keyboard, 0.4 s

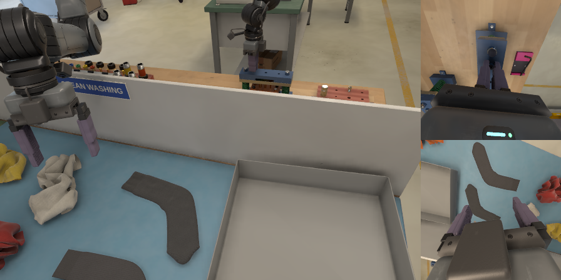R -300 342 376, 4 97 -24, -99 0 -16, 94. L 123 571 1067, 0 100 0, 45 0 89, 11. Base. Camera 727, -6 66 75, 100 9 0

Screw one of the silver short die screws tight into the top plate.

L> e4 x11
